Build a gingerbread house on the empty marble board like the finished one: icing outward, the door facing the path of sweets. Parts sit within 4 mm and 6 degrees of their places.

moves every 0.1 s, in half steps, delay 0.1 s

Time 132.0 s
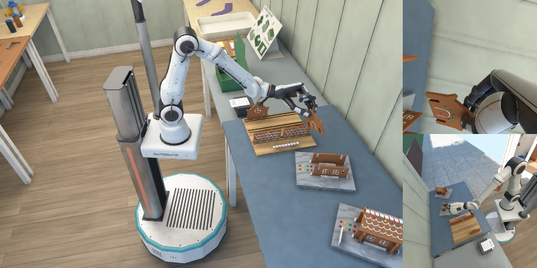C543 R610742532554537424584480550004t521551676i534577678m509576678r486561579l469560572e472650551

R519494436506536505500
R518496438508536506500
R518500438510534507500
R518504441511532509500
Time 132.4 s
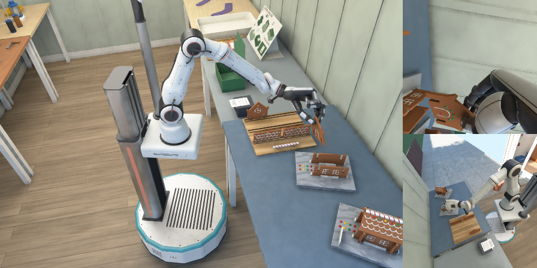C543 R613742517530544415595483525004t521551676i534577678m509576678r486561579l469560572e479653552

R518508441515530509500
R518514441517530511500i499497499m500494497
R517522445518528509500
R516530449520526510500
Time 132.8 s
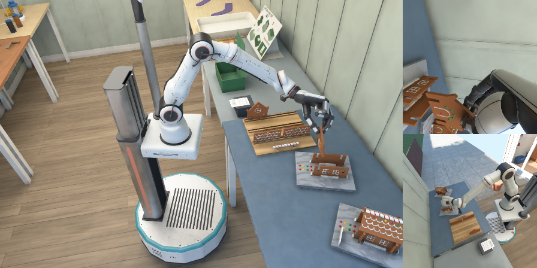C543 R616746504506556417599490500004t521551676i533577678m509575678r486561579l469560572e487657550

R512530461518518509500
R507528475512512507500
R501516488506506502500
hold
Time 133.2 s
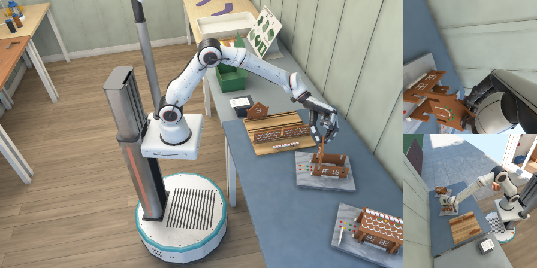C543 R617754497491565425599497486004t521551676i533577678m509575678r486561579l469560572e496662548

hold
hold
hold
R500502500500496503500
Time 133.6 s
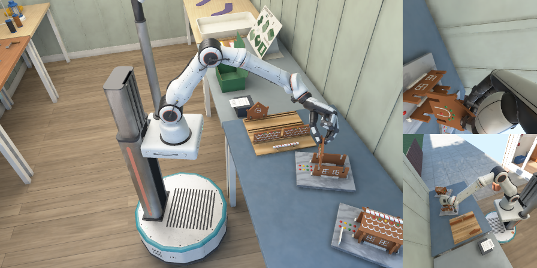C543 R617754497492565425599497486004t521551676i533577678m509575678r486561579l469560572e496663547

R500504500500492503500
R503504500500492503500
R502504501502492504500
R500508500
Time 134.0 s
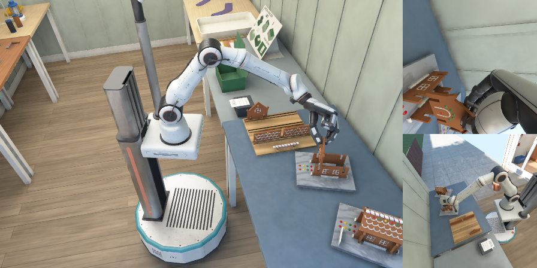C543 R618755497494565424600499491004t521551676i533577678m509575678r486561579l469560572e496663547

R498508499
R498510499
R497510500
R496508499
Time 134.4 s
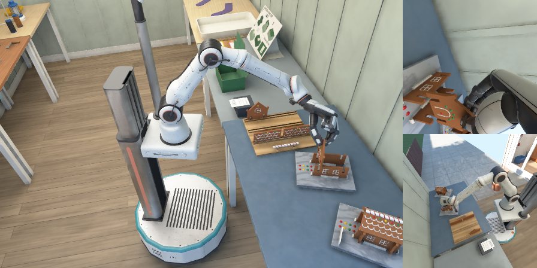C543 R618757497494566425600500492004t521551676i533577678m509575678r486561579l469560572e497663547

R498508499
R498508499
R498510499
R497510500
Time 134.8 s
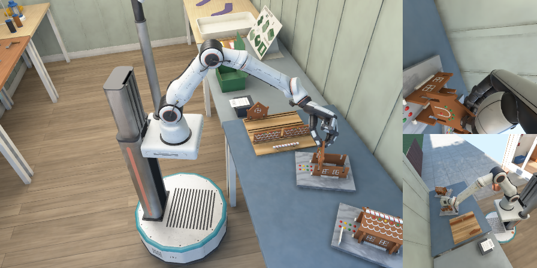C543 R618760497494566425600500492004t521551676i533577678m509575678r486561579l469560572e498664547

R497510500
R498508499
R498510499
R498510499
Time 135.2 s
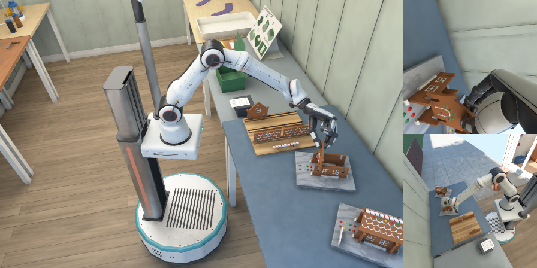C543 R618762497494566425600500492004t521551676i533577678m509575678r486561579l469560572e499665547

R497508500
R497508500
R498508499
R498510499
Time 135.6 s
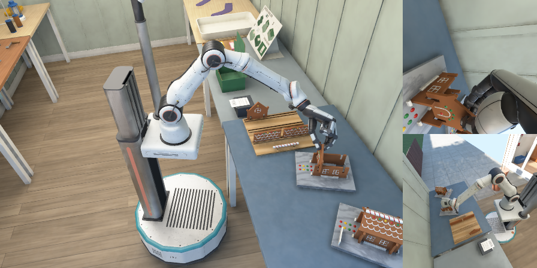C543 R618765498494566425600500492004t521551676i533577678m509575678r486561579l469560572e500665547

R498510499
R497510500
R497510500
R497510500
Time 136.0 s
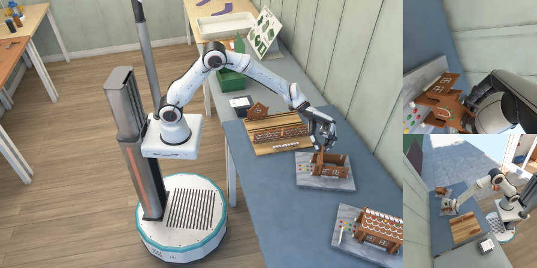C543 R618767498494566425600500492004t521551676i533577678m509575678r486561579l469560572e501666547

R497508498
R498508499
R498508499
R497510500
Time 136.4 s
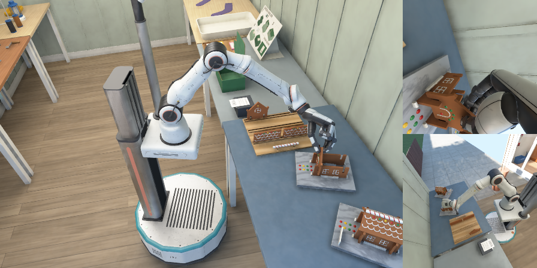C543 R618770497494566425600500492004t521551676i533577678m509575678r486561579l469560572e502667547

R497510500
R498510499
R498510499
R498510499
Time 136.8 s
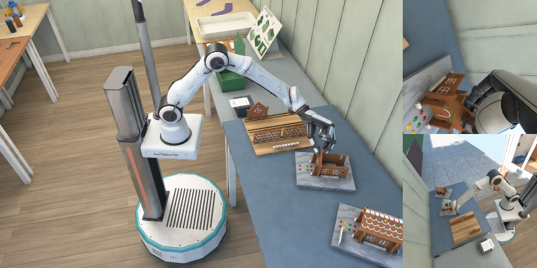C543 R618772497494566425600500492004t521551676i533577678m509575678r486561579l469560572e503668547

R497508500
R497508500
R498510499
R498510499
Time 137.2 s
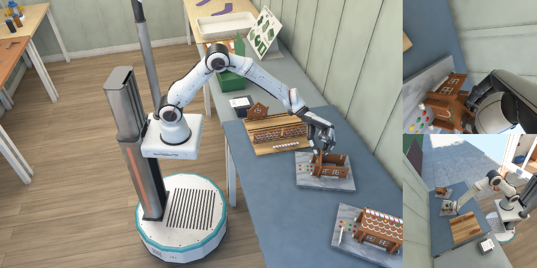C543 R618775498494566425600500492004t521551676i533577678m509575678r486561579l469560572e504669547

R498508499
R496508499
R498498499
hold
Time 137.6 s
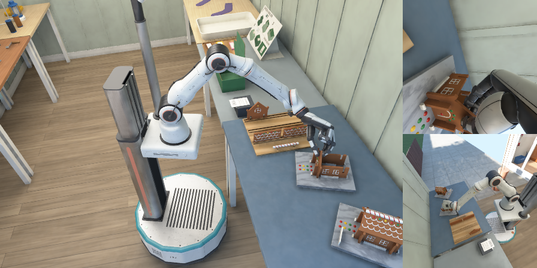C543 R618775498494565425600500492004t520551676i533577678m509575677r486561579l469560572e505669547

hold
R496498499
hold
hold
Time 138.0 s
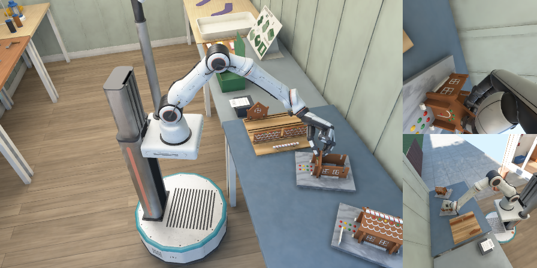C543 R618775497494566425600500492004t521551676i533577678m509575678r486561579l469560572e504669547

Rt500506499i500498500m499495498
R498496499t500502500i500499500m500499500
R498494499t500499500i500501500m500501500
R498492499
Rt500498499i500502499m500502499
Rt500498500i500503500m500502500
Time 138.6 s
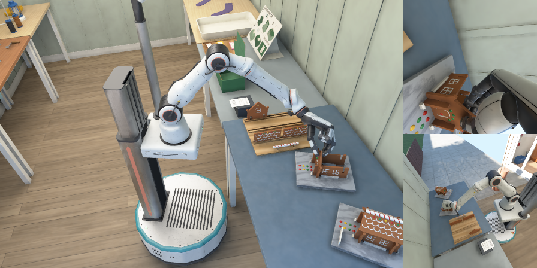C543 R618775497494566425600500492007t521549677i533578678m509577678r486561579l469560572e504669547

Rt500494500i500509500m500508500r500499502l500499502
Rt500492500i500511500m500512500r500498506l501497504
Rt500495500i500508500r500495507l501497508
Rt500499500r500498508l501499505
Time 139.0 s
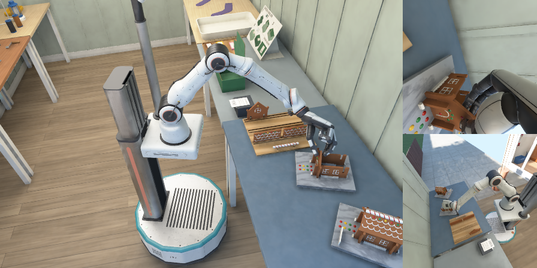C543 R618774497494566425600500492021t521544676i533586678m509585678r486560582l469558574e504669547

R496496499t501499500i500503500m500503500l501500502
R496480499t501495500i500506500m500506500r500501505l501500502
R498462499r500500503
R498450499r500500503l500500502
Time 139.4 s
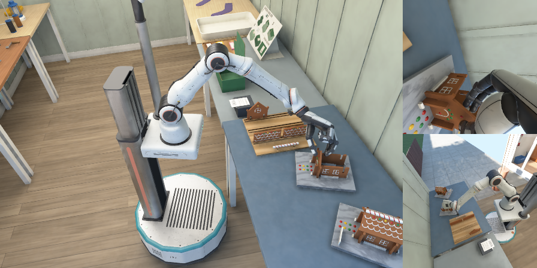C543 R618773497494566425600500493031t522540676i533593678m509592678r486558590l470557580e503668547

R496450502501502498500t500499500l500500503
R487458513508506493500
R476474527515512487500
R467480540520516480500l501499501
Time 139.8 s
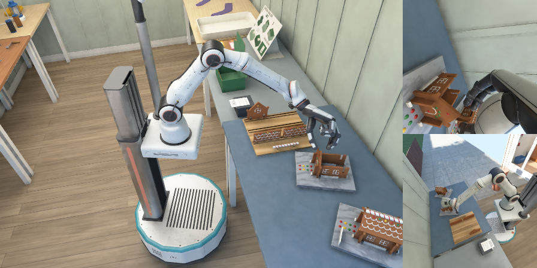C543 R617763499495568427600498491037t522537676i533596678m509595678r486558593l469556584e498664547

R461482548523518477500
R455484551524518476500
R453488557524518478500
R452488559524518478500
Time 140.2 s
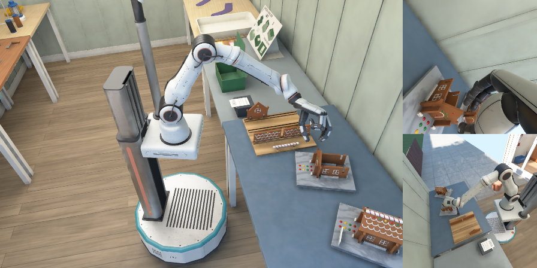C543 R610760510499579439596483477038t522537676i533596678m509595678r486557593l470555585e489658549

R451490561524520478500
R449492559524520478500
R448494564524518478500
R448494564524518478500
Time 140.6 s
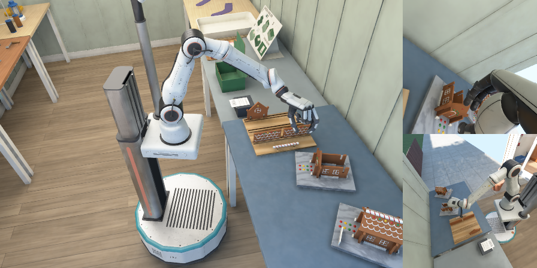C543 R600759524507589454587472460038t522537676i533596678m509595678r486557593l470555585e478652552

R446494564526518480500
R446496564526518480500
R446496564526518480500
R446498564525518481500
